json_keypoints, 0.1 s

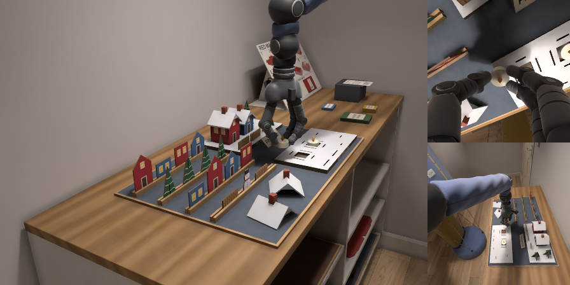R 688 -211 89, 0 0 -100, -51 -86 -1, 25, tips 0 -24 177, 15 22 178, -15 24 178. Base. Camera 197 791 513, 55 -75 -37, -81 -58 -4
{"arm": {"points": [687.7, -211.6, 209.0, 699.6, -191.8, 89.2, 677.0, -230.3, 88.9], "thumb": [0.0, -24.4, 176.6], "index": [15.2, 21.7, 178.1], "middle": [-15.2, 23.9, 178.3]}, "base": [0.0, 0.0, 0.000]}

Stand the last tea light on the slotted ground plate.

{"arm": {"points": [679.8, -224.6, 209.7, 689.4, -212.9, 89.8, 670.5, -236.0, 89.7], "thumb": [0.0, -13.7, 172.7], "index": [15.2, 14.5, 175.6], "middle": [-15.2, 14.1, 175.3]}, "base": [0.0, 0.1, 0.000]}
